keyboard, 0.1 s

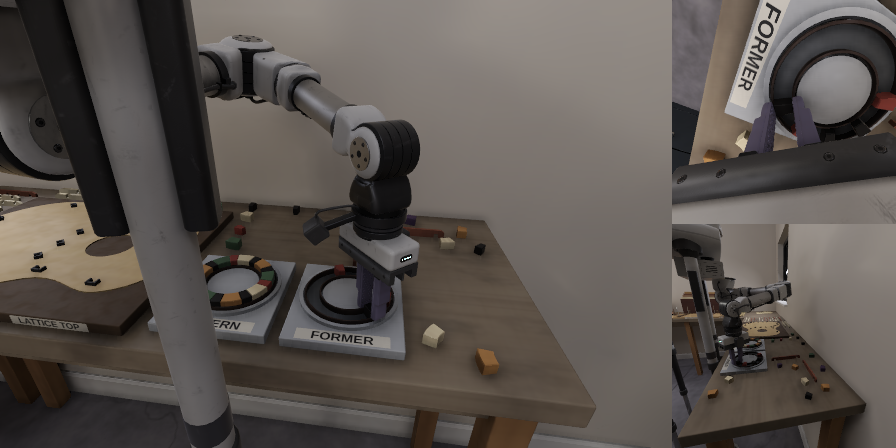R 58 321 401, 0 100 0, -54 0 84, 22. Base. Camera 1220, 1 44 90, 100 -2 0

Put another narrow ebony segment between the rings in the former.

> z8
